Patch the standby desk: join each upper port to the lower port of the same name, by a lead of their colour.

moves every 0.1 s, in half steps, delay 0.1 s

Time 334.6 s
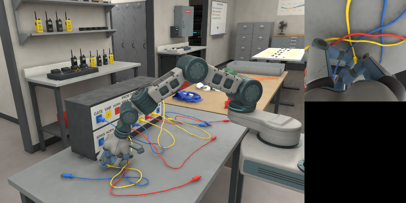C519 R453641463464593511417473451024t500475627i477500598m500519656r482500656e536543470

hold
Rr518500489
hold
hold
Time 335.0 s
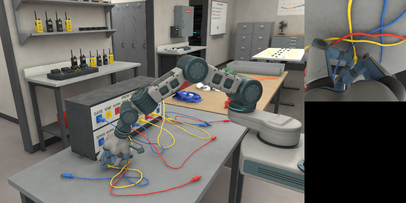C519 R453641463464593511417473451024t500475627i477500598m500518656r484500655e536543470

Rm500506498r490500499
Rm500510499
Rm500510498r490500499
Rm500512499r489500499
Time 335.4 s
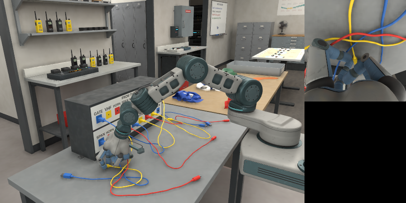C519 R453641463464593511417473451029t500475627i477500598m500524655r477500654e536543470

Rm500505502r493500502
Rm500501503r497500503
Rm500498503r500500503
Rr502500502
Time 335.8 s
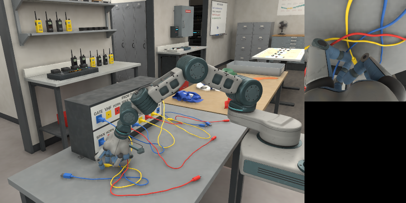C519 R453641463464593511417473451036t500475627i477500598m500531656r470500656e536543470

hold
Rr501500501
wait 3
R500502500
hold
R500502500
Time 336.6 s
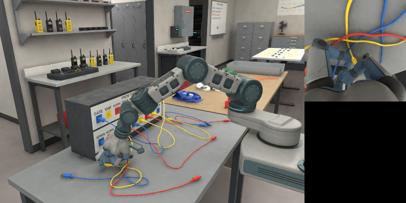C519 R453641463464593511417473451035t500475627i477500598m500529657r471500657e536543470

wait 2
Rm500489500r511500500
Rm500483496r517500495
Rm500483495r518500494
Rm500480490r516500493
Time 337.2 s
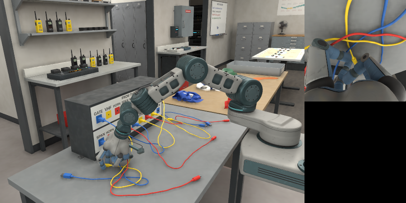C519 R453641463464593511417473451027t500475627i477500598m500522657r477500658e536543470

Rm500479488
hold
Rm500481489
Rm500482490
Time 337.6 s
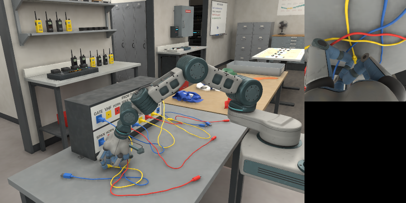C519 R453641463464593511417473451023t500475627i477500598m500518656r482500656e536543470

hold
hold
R501486502
R501462502
R500422500
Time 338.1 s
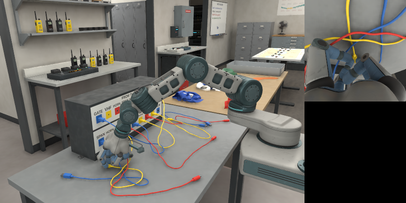C519 R453639463464593511417473451016t500475627i477500598m500510652r485500655e537542470

R500388500m500492495
R499372498
R500396500m500496497
R497448499
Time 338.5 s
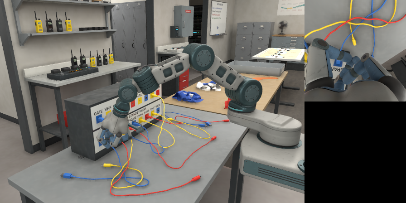C519 R453616463464593510417473451007t500475627i477500598m500502647r487500654e542532472

hold
hold
hold
Rm500499503r500500502
Rm500520510r485500503
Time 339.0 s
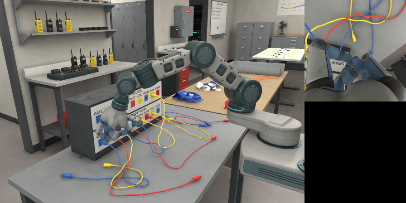C519 R453612463464593511417473451007t500475627i477500598m500501646r487500654e543530472

Rm500519509
hold
Rm500516504
hold
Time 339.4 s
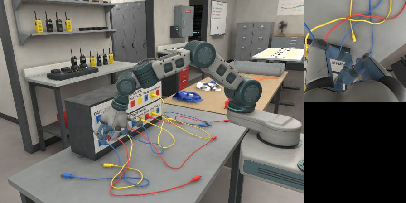C519 R453612463464593511417473451023t500475627i477500598m500517655r474500657e543530472

hold
hold
hold
R500508500501496502500
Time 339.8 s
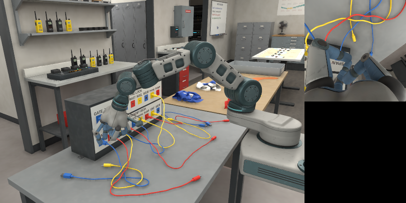C519 R453612463464593511417473451034t500475627i477500598m500528657r472500657e543530472

R501518497501492506500
R501534497502488511500
R502548496503482512500
R502556496502480515500
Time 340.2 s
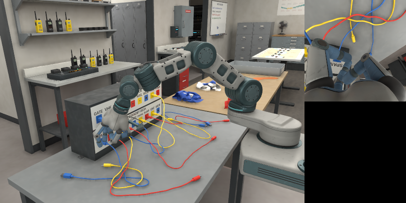C519 R453616462460591509421471446034t500475627i477500598m500528658r472500657e544530472

R501556495502482515500
R501556497502486511500
R501558497500490507500
R503558501
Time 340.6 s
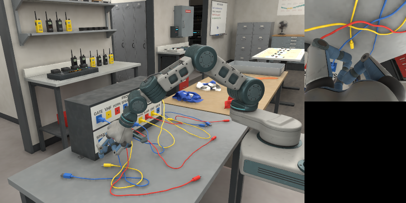C519 R453628462450587506432465436034t500475627i477500598m500528658r472500657e544534473

R506550506
R513530513
R520514521
R517512516
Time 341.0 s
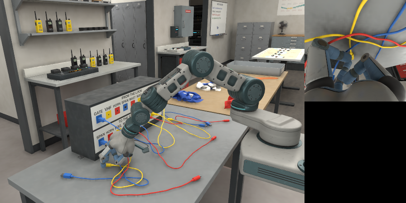C519 R454639463449586504433464435034t500475627i477500598m500528658r472500657e543538474

R507516507
R501516502
R500510500500500500500
hold
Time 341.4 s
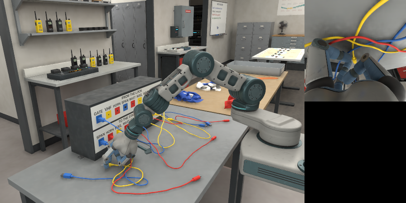C519 R456641465449586504434464435034t500475627i477500598m500528658r471500657e543539475

Rr501500500
hold
hold
Rm500490501r510500501
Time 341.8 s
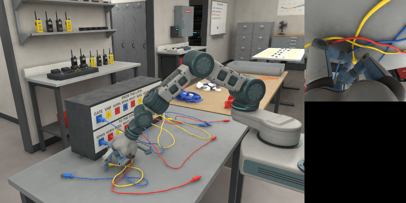C519 R456641465449586504434464434034t500475627i477500598m500528658r471500657e543539475

Rm500483495r517500496
Rm500482494r517500495
Rm500479490r519500492
Rm500479488r521500489
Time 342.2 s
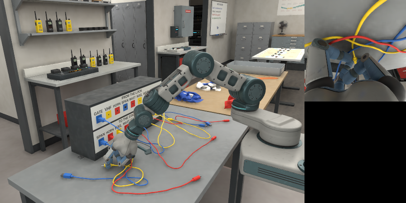C519 R456641465449586504434464434024t500475627i477500598m500519656r481500656e543539475

Rm500479488r521500488
hold
hold
hold
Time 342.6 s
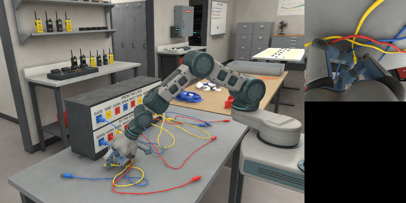C519 R456641465449586504434463435023t500475627i477500598m500518656r482500656e543539475

R498502497
R491498489
R479490478
R468480468
R465468454500502500500e488506472
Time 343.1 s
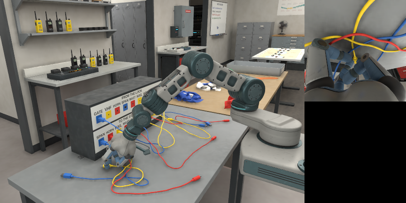C519 R454641463449586504434464435023t500475627i477500598m500517656r482500656e542539473

R465458446e490504469
R479436447
R498416454501502502500
R518406468500504500500
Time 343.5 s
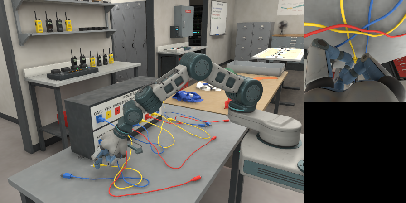C519 R447631452449586505433464435023t500475627i477500598m500517656r482500656e540539467

R531406478500504500500
R539408495500506500500
R543410509500506500500
R545414524500508500500
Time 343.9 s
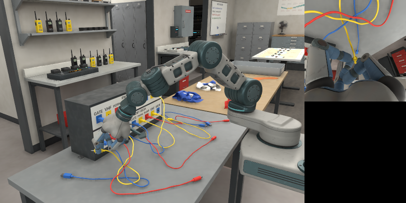C519 R453611447449586506431463437023t500475627i477500598m500517656r482500656e548527466

R548420536502510499500
R550428547501512497500
R552436558499512498500
R553448568500514500500
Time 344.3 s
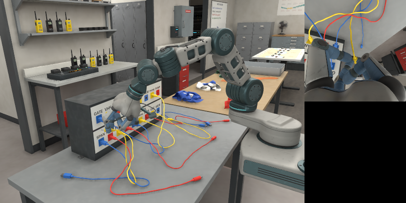C519 R463594454449586510427463442023t500475627i477500598m500518656r482500656e560517472

R552458574502514499500
R551466576501514497500
R551474579499514498500
R551478584500514500500
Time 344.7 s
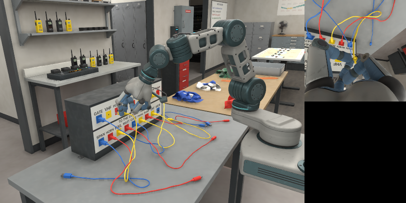C519 R474584469450586514422463450023t500475627i477500598m500518656r483500656e572511480

R551482584502514499500
R551488584502512499500
R549492585500512500500
R546492587499514498500
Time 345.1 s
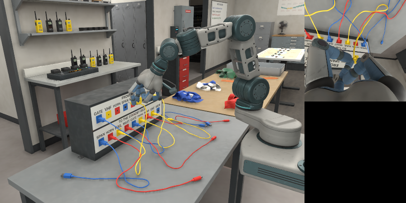C519 R486580487452585519417463457023t500475627i477500598m500518656r483500656e584507488

R544492588501514497500
R540496588502514499500
R536496590500514500500
R528498595500512500500
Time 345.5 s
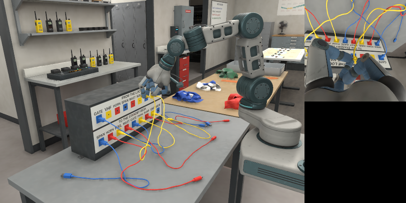C519 R495579506454586524413463466023t500475627i477500598m500518656r483500656e594506494

R521500595500512500500
R508502586500510500500
R499502575500508500500e492512521
R496504554
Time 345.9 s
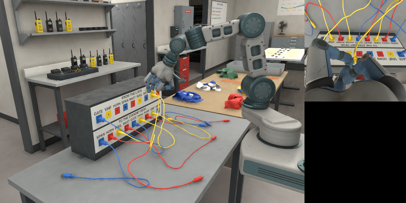C519 R500579526456586528411463473023t500475627i477500598m500518656r483500656e597506498

R497502533500502500500
R494502513
hold
hold
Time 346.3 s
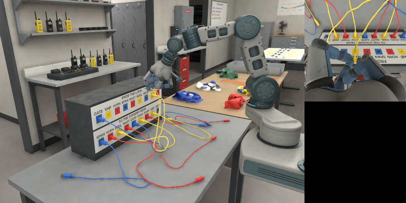C519 R499579534458586528410464476023t500475627i477500598m500518656r483500656e595508501

R502498499
hold
hold
hold
R498510501500502500500
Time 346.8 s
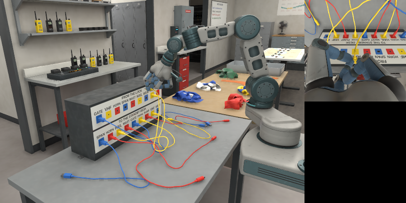C519 R499579534457586529410464476023t500475627i477500598m500518656r483500656e595507501

R497524499
R496546500499504498500
R494562501499506498500
R490562504499508498500
